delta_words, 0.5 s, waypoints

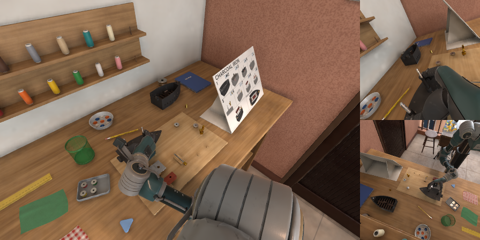R -177 535 423, -61 51 61, 70 0 71, 84, tips 14 0 124, 23 100 125, 6 99 125, -10 43 56, -22 42 51. Base. Head -60 45. Camera 649, 0 71 71, 100 0 0

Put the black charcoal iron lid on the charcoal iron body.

R up 62 tipaway 0 close 15t505528499i500489502m499485500r500500500l500500500 B500500500
